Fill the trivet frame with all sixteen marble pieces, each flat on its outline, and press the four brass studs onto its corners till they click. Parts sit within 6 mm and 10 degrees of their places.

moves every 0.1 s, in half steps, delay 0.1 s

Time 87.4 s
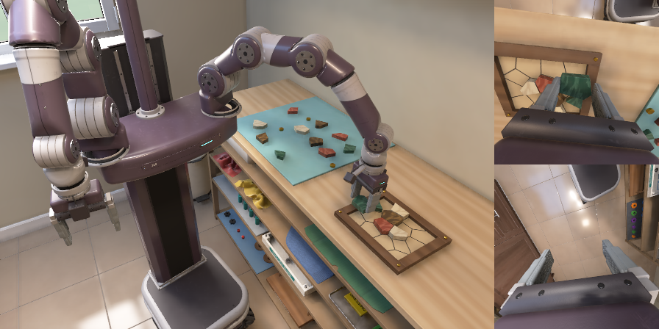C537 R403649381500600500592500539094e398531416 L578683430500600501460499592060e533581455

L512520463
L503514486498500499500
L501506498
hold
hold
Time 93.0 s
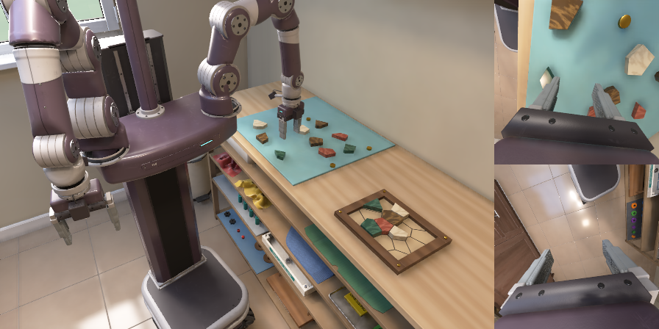C537 R403649381500600500592500539094e398531416 L526680538501600499585499552063e512555524

L416502558502538501500
L419510553503538502500
L423516546503536502500
L436522535501528503500
L454524524502520501500
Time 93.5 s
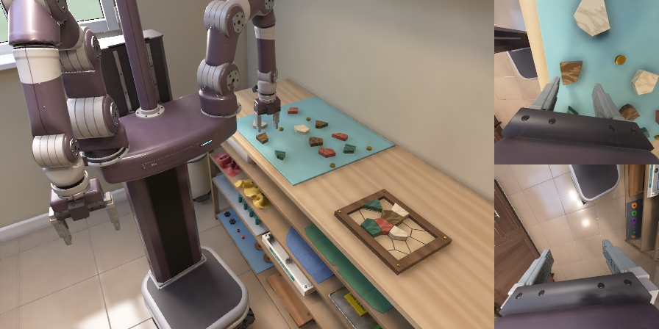C537 R403649381500600500592500539094e398531416 L508683549501600499597500526063e499557537

L474522513502512501500
L489516503
hold
hold
hold
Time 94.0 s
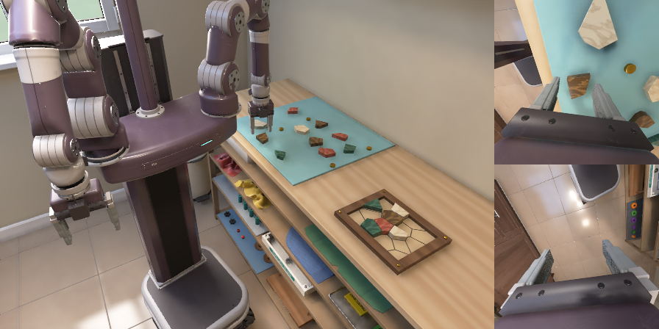C537 R403649381500600500592500539094e398531416 L504687550500600500598500521063e498560539

Re501500498 L501508498500502500500e499510497
L502518497e502520501
Re500502500 L502522497e502524501
Re501500498 L501522498e502524501
Re502500497 L498518499e500518500
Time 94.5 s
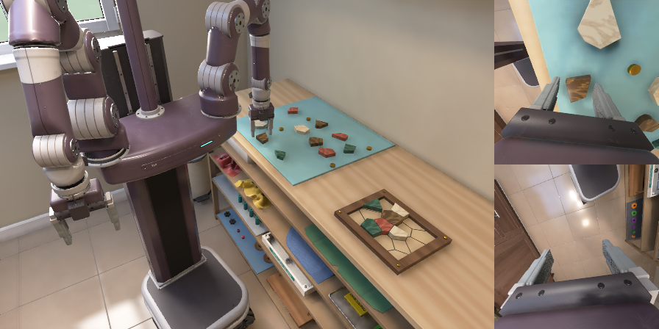C537 R403649381500600500592500539094e398531416 L505692550500600500598500520063e498565539

Re502500497 L498512499e498514499
Re502500497 Le498508496
L500500500
hold
hold
L499500497500500500479
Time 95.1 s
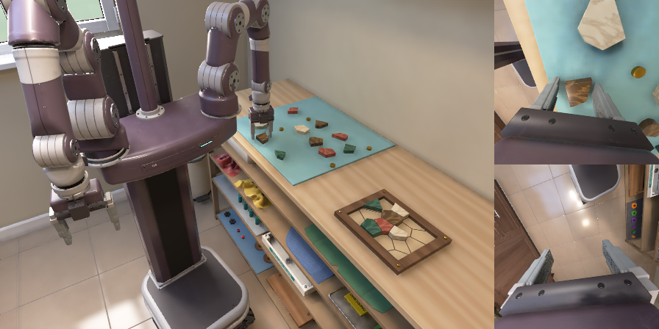C537 R403649381500600500592500539094e398530415 L505693550500600500598500520063e498567539

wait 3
L500498500500500500496
hold
hold
L499496497
L499492497
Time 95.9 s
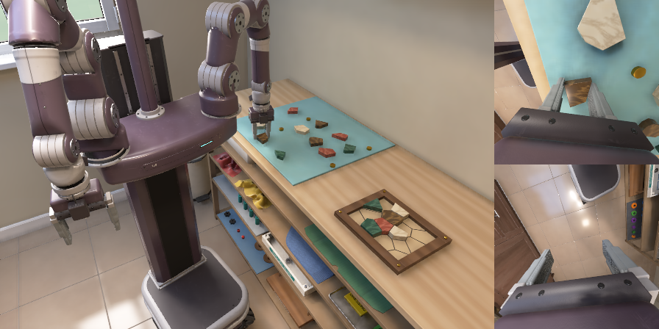C537 R403649381500600500592500539094e398530415 L505693550500600500598500520045e498567539

L498482499
L498474499
L500474500
L501478498
L501486498
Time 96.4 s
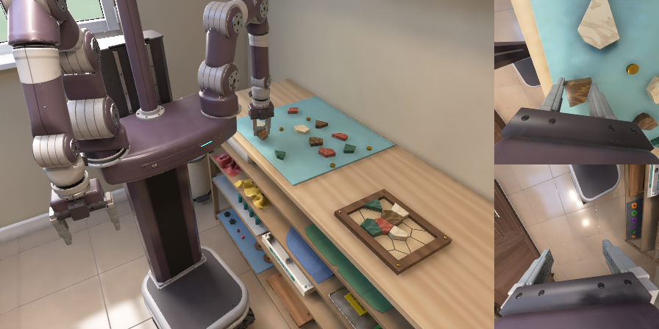C537 R403649381500600500592500539094e398530415 L505688550500600500598500520045e497562537

L500492500
hold
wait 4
L501500498
hold
hold
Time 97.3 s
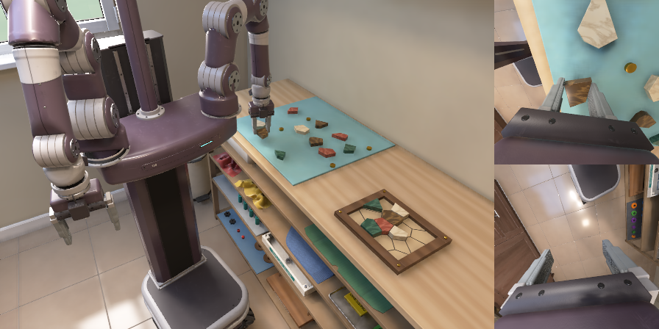C537 R403649381500600500592500539094e398530415 L505687550500600500598500520045e497562536

hold
L508490493
L521482484
L542474471
L563470458
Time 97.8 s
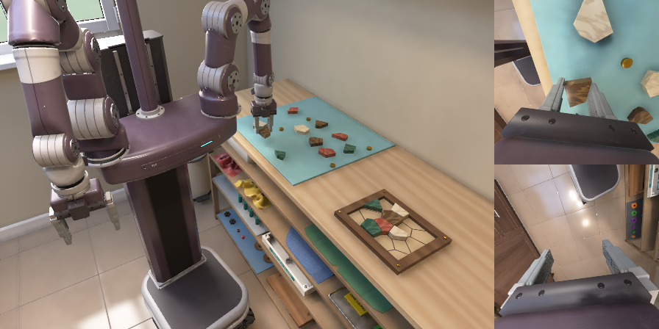C537 R403649382500600500592500539094e398530415 L510684547500600500598500520045e499559533

L577472445
L582480436498502499500
L584488430
L581494427
L581498419
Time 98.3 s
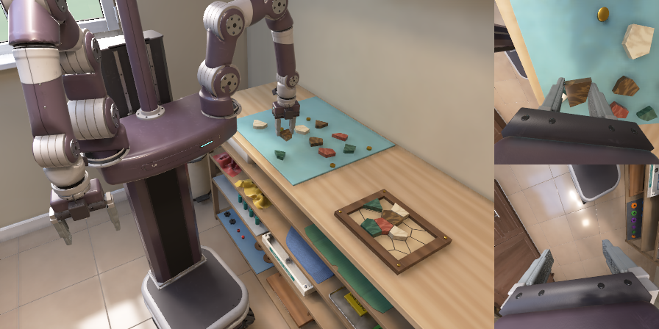C537 R403649381500600500592500539094e398530415 L531680531499600501598500519045e512556518

L580498412498502499500
L576498407
L572498403497502498500
L568498396
L564496392
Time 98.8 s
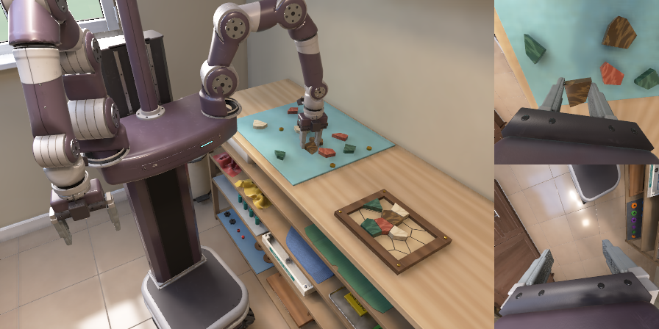C537 R403649381500600500592500539094e398530415 L552680506499600501598500518045e523559501

L559496389
L555496384498502499500
L548498380
L543498377
L536498373497502498500
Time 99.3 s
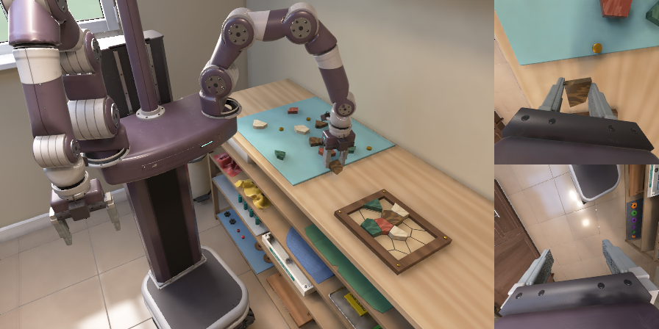C537 R403649381500600500592500539094e398530415 L567680475499600501599500517045e529564482

L529498372
L522506368
L515514373
L509522392
L504524420
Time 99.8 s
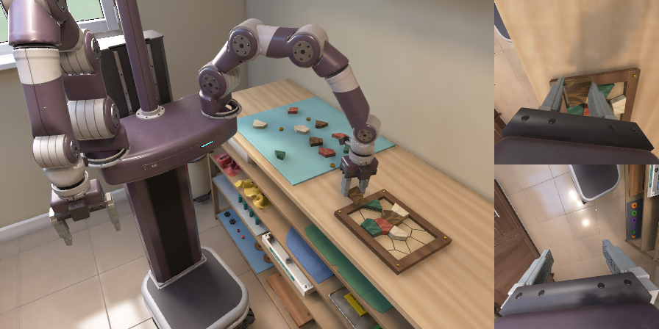C537 R403649381500600500592500539094e398530415 L573684442500600501599500516045e531574463

L500520456
L497514485498502499500
L499508497
hold
hold
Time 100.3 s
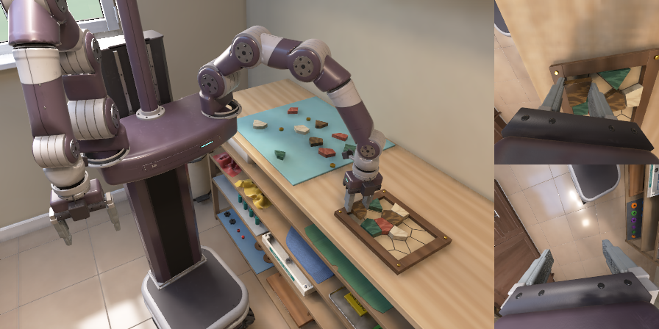C537 R403649381500600500592500539094e398530415 L573687436500600500599500515045e531578459

hold
hold
hold
L498496503
hold
L496496502
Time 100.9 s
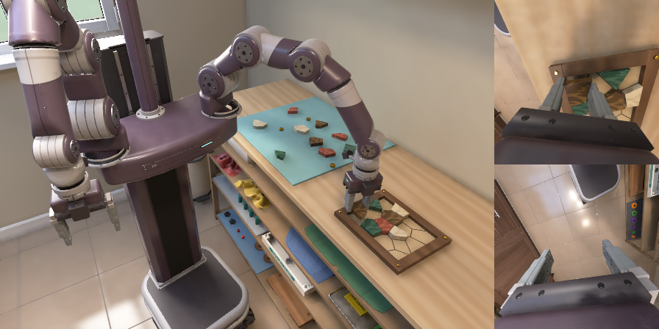C537 R403649381500600500592500539094e398530415 L573687436500600500599500515045e531578459

hold
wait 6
L499498502
L499502502
L500506500
L500508500
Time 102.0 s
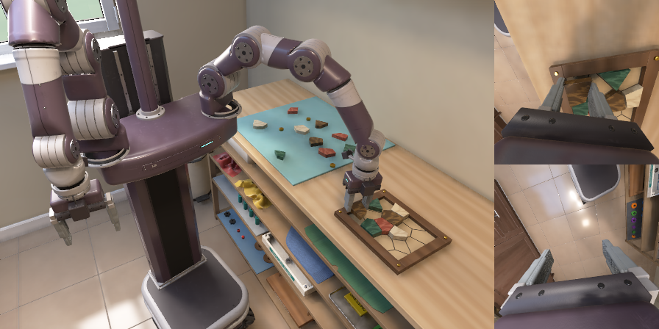C537 R403649381500600500592500539094e398530415 L573688437500600500599500515045e532579459

L499508502
L499508502
L497508501
L497508501
L497510501
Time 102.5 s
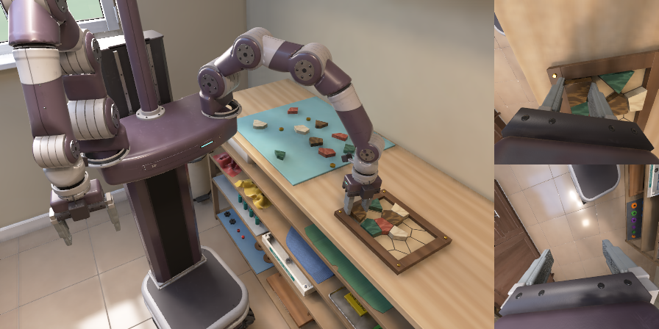C537 R403649381500600500592500539094e398530415 L573691437500600500599500515045e532581459

L497508501
L496506502
hold
L499500502
hold
